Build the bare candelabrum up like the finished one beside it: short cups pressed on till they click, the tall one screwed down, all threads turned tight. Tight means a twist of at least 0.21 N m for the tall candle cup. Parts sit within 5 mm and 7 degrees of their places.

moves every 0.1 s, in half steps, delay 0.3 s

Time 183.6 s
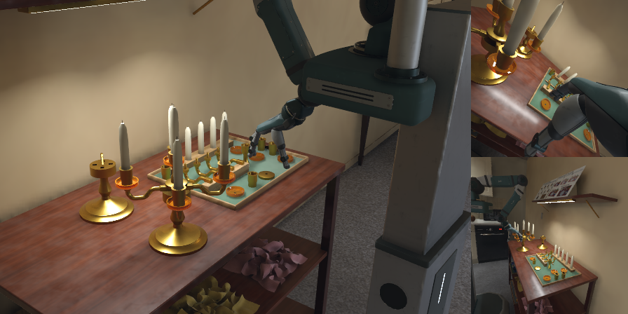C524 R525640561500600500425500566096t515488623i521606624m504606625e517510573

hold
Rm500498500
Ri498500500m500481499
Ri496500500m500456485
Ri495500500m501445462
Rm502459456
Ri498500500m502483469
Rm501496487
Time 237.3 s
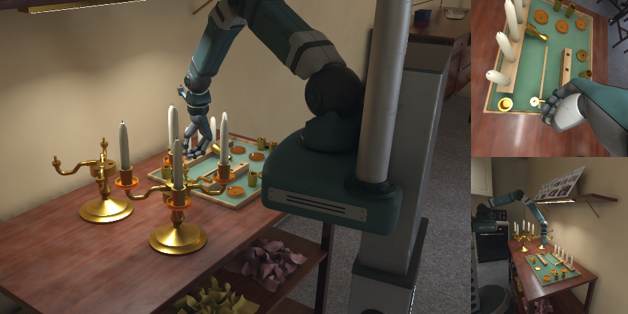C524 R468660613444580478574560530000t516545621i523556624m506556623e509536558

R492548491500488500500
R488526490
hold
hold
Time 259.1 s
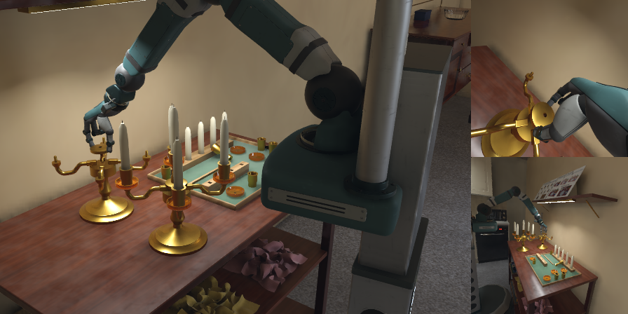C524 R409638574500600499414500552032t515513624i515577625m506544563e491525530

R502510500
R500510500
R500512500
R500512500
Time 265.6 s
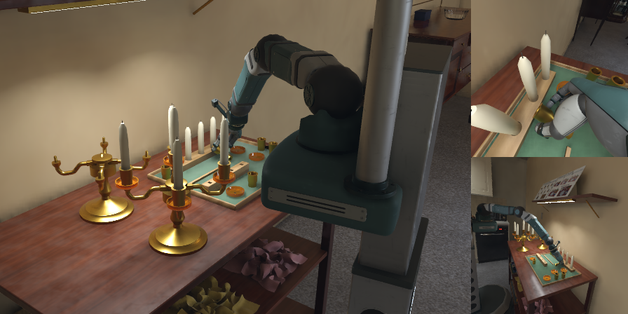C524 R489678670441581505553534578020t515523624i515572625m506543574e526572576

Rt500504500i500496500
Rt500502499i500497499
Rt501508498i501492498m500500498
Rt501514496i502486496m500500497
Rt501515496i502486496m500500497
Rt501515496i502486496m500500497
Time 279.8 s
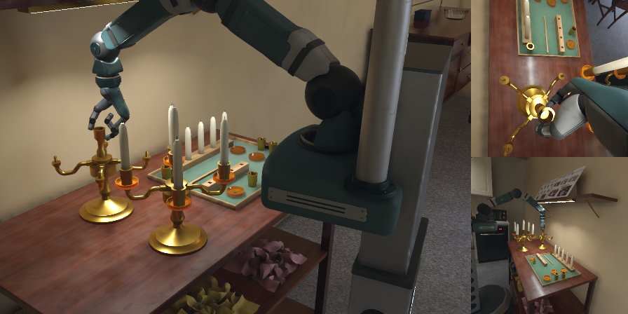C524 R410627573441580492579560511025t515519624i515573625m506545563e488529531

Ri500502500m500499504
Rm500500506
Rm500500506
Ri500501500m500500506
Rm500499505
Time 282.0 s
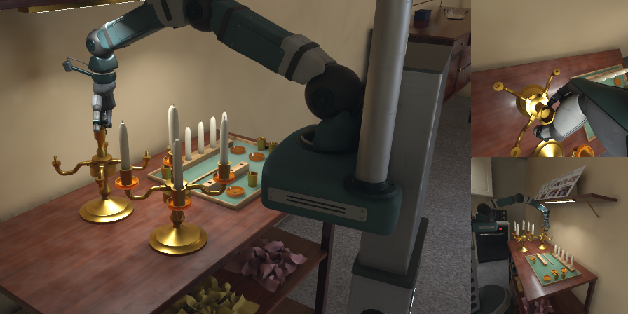C524 R409627574509580441488560579030t515516624i515578625m506544574e484542537

R492500491500392500500
R496500489500390500500
R498500488500390500500
R498500490500390500500
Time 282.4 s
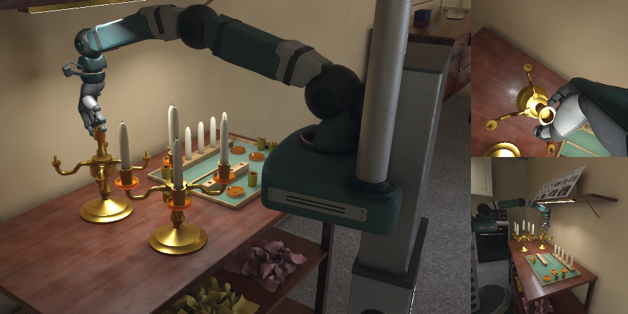C524 R409627574544580460441560554030t515516624i515578625m506544574e481550537

R500500490500390500500
R504500489500392500500
R506500489500392500500
R508500490500392500500
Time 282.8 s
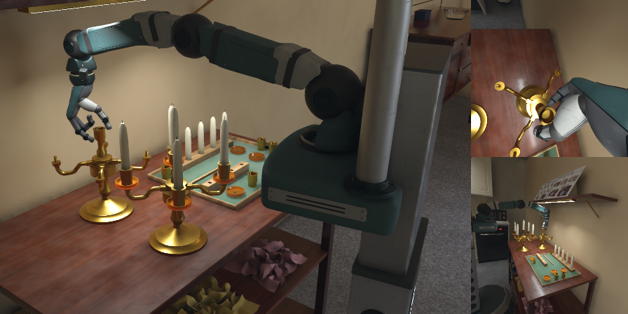C524 R409627573559580510421560486030t515516624i515578625m506544574e477554534

R509500494500392500500
R511498496500394500500
R511498496500396498500
R510500498500396498500
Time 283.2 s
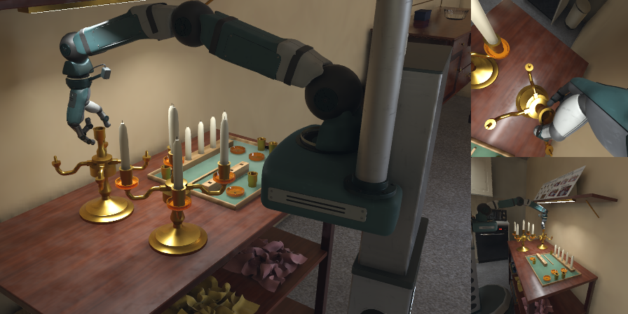C524 R409627572533580550455560434030t515516624i515578625m506544574e479544530

R510500500500398500500
R509500502500416500500
R507498503500438500500t500505500i500495500
R502500502500466500500
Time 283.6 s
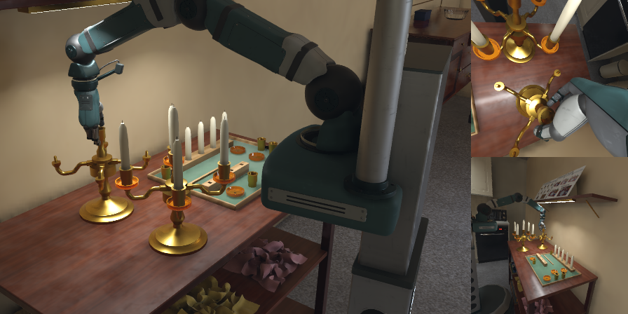C524 R410627572490580560513560421030t515516624i515578625m506544574e482535527

Rt500505500i500495500
Rt500505500i500495500
Rt500501500i500498500
Rt500505499i500494499m500500499
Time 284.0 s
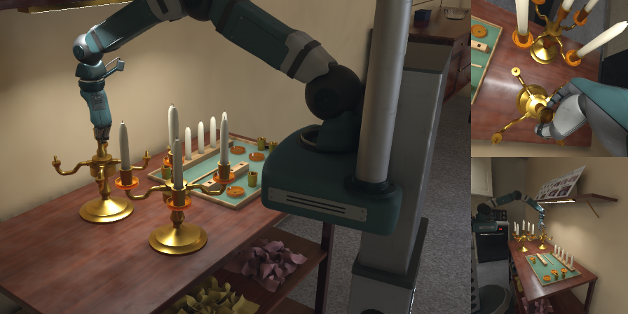C524 R410627572473580554535561428024t515519625i515574625m506544574e484533527

Rt500509498i501491498m500500497
R500500500t501510498i502490498
R500500500500502500500t501512498i502489498m500500497
R498500498500518500500m500500497
R496500499500540500500m500500497
R494502499500568500500t501511498i500490498m500500497
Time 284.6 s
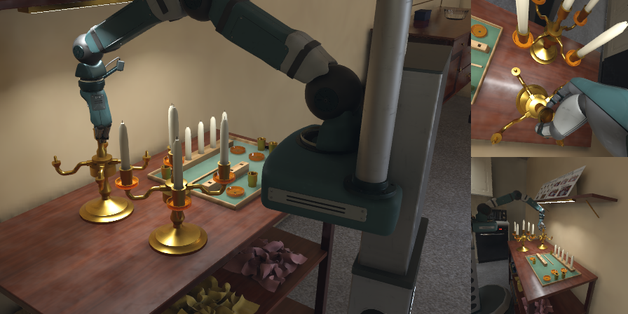C524 R410627572473580554535560428022t515520624i516572625m506544571e484533527

R492502500500590500500
R490500500500600500500t503511498m500500497
R488500502500604500500
R491502506500606502500m500500497
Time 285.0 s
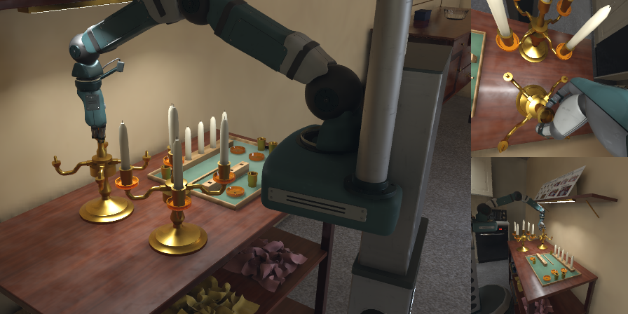C524 R409627572490580559513560421022t514521624i516571625m507544568e482536527

R491502508500608502500
R494500509500608500500
R496500511500608500500m500501499
R498502513500610500500
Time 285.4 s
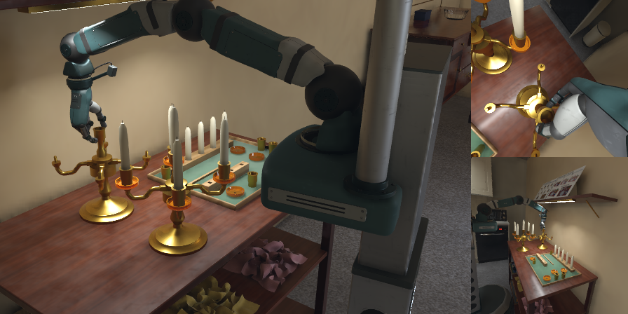C524 R409627572538580547449560438022t514521624i515571625m507544564e478547531

R500502512500612500500
R502502512500610500500
R506502511500610500500
R508500511500610500500
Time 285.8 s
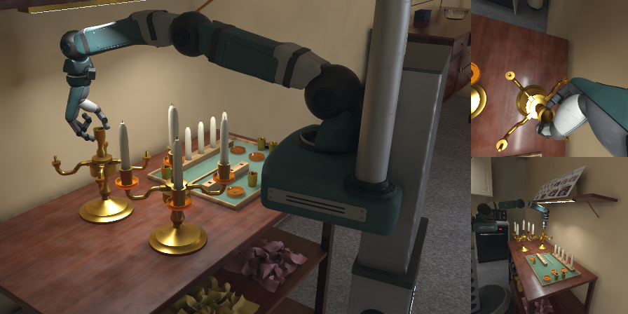C524 R408627573559580511422560485022t514521624i515572625m507545563e477554534

R510500508500610500500
R511502506500608500500
R513502503500608500500
R515502501500606500500
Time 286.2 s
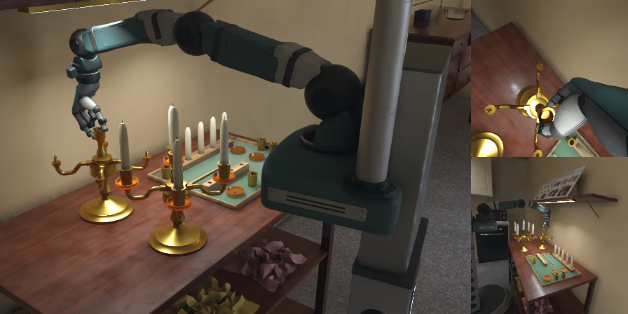C524 R408627574545580460440560553022t514522624i515572625m507545563e481550537

R514502499500604500500
R514502497500604500500
R513502493498604498500
R513502491498602498500
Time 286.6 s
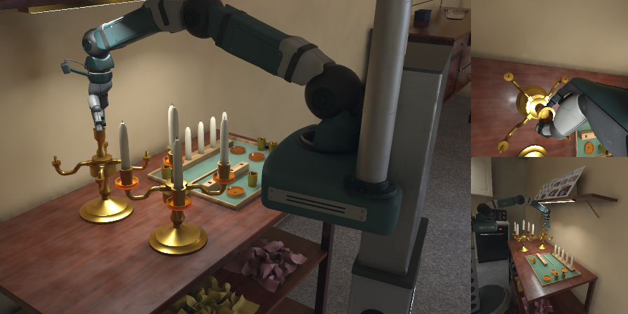C524 R409627574503580440495560580022t514522624i515572625m507545563e485540537

R510502490500600500500
R508502488500600500500
R506502489500598498500
R504502489500580498500
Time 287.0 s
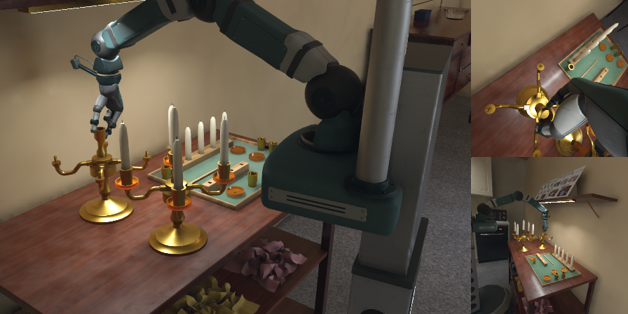C524 R410627574465580451545560566022t515522624i515572625m507545563e487534535

R502500491500558500500t502508499i501492499
R501502494500532500500t500503500i500497500
R499502496500512500500t500499500i500501500
Rt500497500i500503500
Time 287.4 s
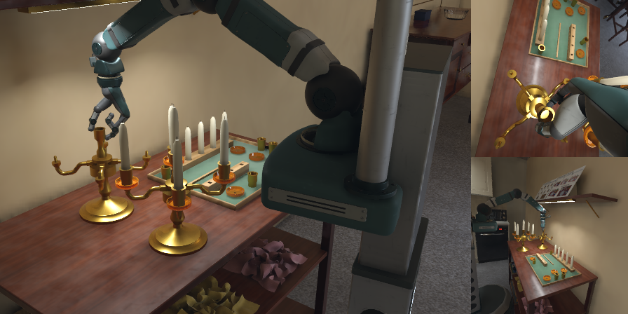C524 R410627573441580486577560519022t515521624i515571625m507545563e488529531

Rt500496500i500505500
R500500500
Rt500497500m500500502
Rm500499505
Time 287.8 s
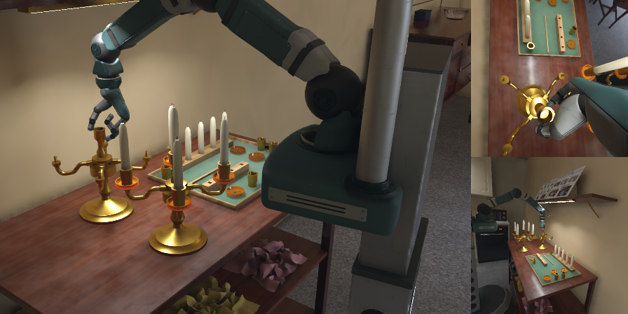C524 R410627573440580492579561511025t516519624i515573625m507545563e488529531

Rm500500506
Rm500500506
Rm500500506
Ri500501500
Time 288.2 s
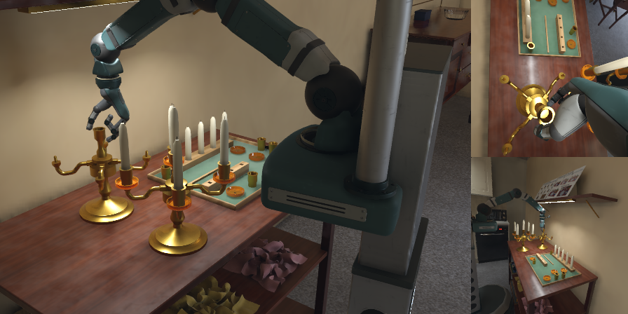C524 R410627573440580492579561512030t515516624i515577625m507544566e488529531

Rm500499503
R500500500500498500500
R498500502500482500500
R499500504500462498500
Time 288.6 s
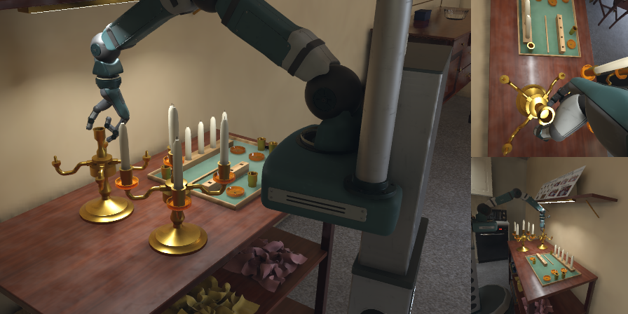C524 R410627573440580492579561512030t515516624i515577625m507544573e488529531

R497500507500436498500
R496500509500414500500
R494500509500402500500
R493500507500400500500
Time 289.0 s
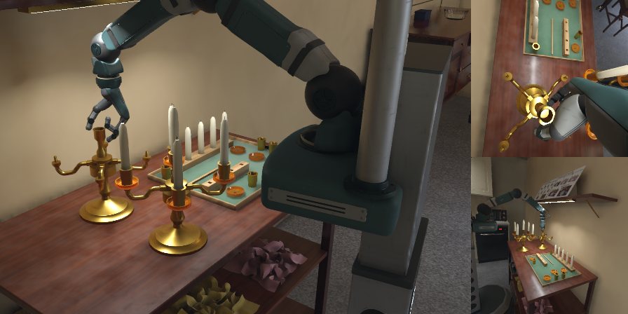C524 R410627573442580484577560522030t515516624i515578625m507543574e488529531

R491500506500398500500
R491500504500398500500
R490500500500398500500
R487500498500396502500
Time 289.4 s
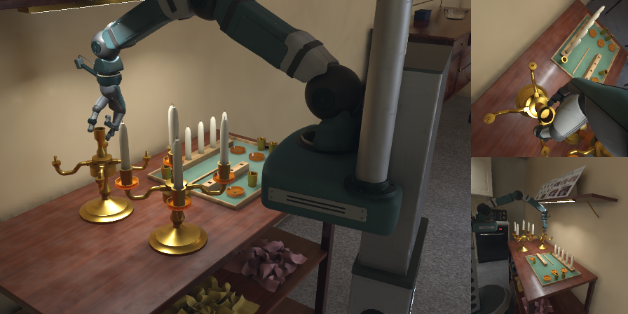C524 R410627574466580451546560565030t515516624i515578625m507543574e487534535

R487500498500394502500
R491500496500394500500
R493500493500392500500
R492500491500392500500
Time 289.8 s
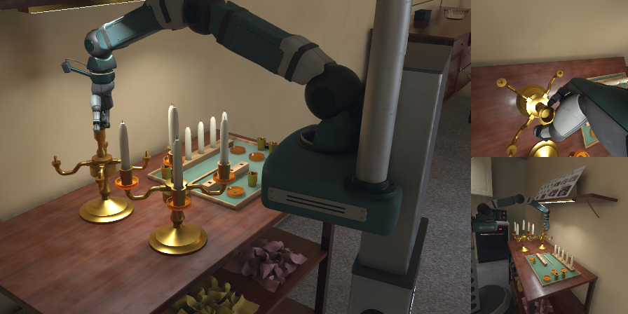C524 R409627574509580440489560579030t515516624i515578625m507543574e484543537

R494500489500390500500
R496500489500390500500
R500500490500392500500
R502500489500390500500
